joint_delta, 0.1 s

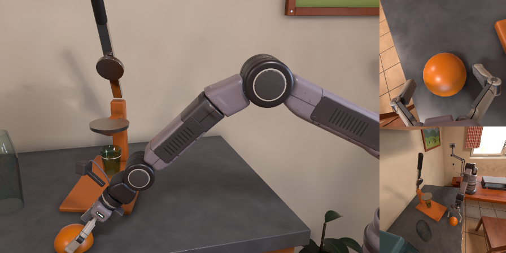R joints -30 58 76 -4 3 4, 587 341 22, 59 34 -73, 49 -87 -1, 92. Camera 78 765 478, 47 -82 -33, -86 -50 1

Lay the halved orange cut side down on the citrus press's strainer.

R500513490487496513500
